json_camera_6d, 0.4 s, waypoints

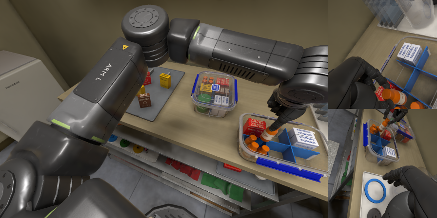R 647 187 216, 4 68 73, -66 -53 53, 96, tips 15 -12 123, 21 106 124, 4 106 125, -13 107 122, -28 104 102. L 333 41 395, 1 69 72, -76 47 -44, 11, tips 15 -24 125, 22 -56 126, 6 -43 74, -10 -40 66, -22 -39 60. Base. Head 34 43. Camera 1337, -5 -68 -73
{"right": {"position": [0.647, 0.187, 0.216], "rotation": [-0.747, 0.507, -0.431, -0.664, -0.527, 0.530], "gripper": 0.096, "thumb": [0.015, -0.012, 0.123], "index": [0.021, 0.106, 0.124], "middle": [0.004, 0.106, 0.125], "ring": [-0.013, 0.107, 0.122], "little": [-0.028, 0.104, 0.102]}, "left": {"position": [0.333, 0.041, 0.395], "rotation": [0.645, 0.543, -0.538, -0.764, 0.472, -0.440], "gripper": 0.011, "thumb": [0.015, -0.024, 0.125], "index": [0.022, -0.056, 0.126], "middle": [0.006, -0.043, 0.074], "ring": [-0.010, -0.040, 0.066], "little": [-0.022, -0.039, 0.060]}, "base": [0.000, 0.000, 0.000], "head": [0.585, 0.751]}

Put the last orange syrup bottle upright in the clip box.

{"right": {"position": [0.648, 0.187, 0.216], "rotation": [-0.747, 0.506, -0.431, -0.664, -0.528, 0.530], "gripper": 0.096, "thumb": [0.015, -0.012, 0.123], "index": [0.021, 0.106, 0.124], "middle": [0.004, 0.106, 0.125], "ring": [-0.013, 0.107, 0.122], "little": [-0.028, 0.104, 0.102]}, "left": {"position": [0.333, 0.059, 0.412], "rotation": [0.656, 0.537, -0.531, -0.755, 0.489, -0.438], "gripper": 0.000, "thumb": [0.016, -0.027, 0.125], "index": [0.021, -0.053, 0.125], "middle": [0.006, -0.044, 0.074], "ring": [-0.010, -0.040, 0.066], "little": [-0.021, -0.039, 0.060]}, "base": [0.000, 0.000, 0.000], "head": [0.585, 0.750]}
